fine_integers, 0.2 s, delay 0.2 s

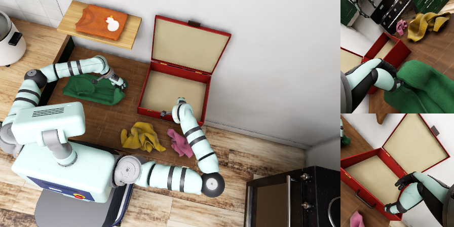R 425 -354 1043, -1 0 -100, 100 0 -1, 52, tips 12 7 105, 18 72 105, 3 72 105. L 530 -6 886, 0 0 -100, 0 100 0, 0, tips 14 -35 103, 18 -48 105, 5 -47 105. Base. Camera -40 -299 2036, 40 -2 -92, 23 -97 12
42546,-35418,104302,-22176,-22168,101,5241,1249,692,10458,1804,7211,10531,297,7176,10543,53047,-647,88592,31,31382,77,0,1354,-3518,10297,1798,-4827,10492,461,-4715,10456,0,0,0

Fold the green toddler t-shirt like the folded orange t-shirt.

42575,-35433,104272,-22178,-22165,106,5278,1261,746,10455,1800,7233,10530,302,7197,10546,52928,2647,89646,48,31416,100,0,1619,-5995,8976,1638,-2905,9560,439,-3836,10029,-12,0,0
